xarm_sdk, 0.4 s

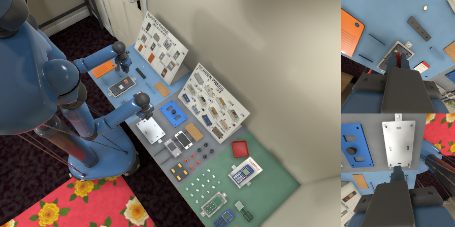R 367 -271 135, 0 0 -100, -99 -15 1, 0. L 464 107 99, 0 0 -100, 47 -88 0, 14. Base. Camera 151 -775 1407, 25 31 -92, 79 -62 0
right.set_servo_cartesian([367.1, -270.9, 135.3, 179.7, -0.2, -81.2])
right.set_gripper_position(0)
left.set_servo_cartesian([464.0, 106.8, 99.2, 179.8, 0.2, 28.3])
left.set_gripper_position(125)
base.move(0.0, 0.0, 0.0)

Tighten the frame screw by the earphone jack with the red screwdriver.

right.set_gripper_position(3)
left.set_servo_cartesian([462.5, 107.6, 98.9, 180.0, 0.2, 80.7])
left.set_gripper_position(4)
base.move(0.0, -0.1, 0.0)
